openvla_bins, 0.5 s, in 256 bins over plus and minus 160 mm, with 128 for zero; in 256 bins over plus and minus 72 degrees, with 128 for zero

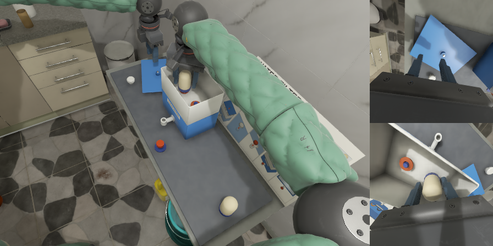R 2 -132 722, -6 56 82, -96 -25 11, 50. L -125 -264 876, -5 56 82, 48 74 -48, 42. Camera 664, 5 -57 -82

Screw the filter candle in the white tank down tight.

129 128 128 126 150 159 3 128 128 128 128 128 128 98
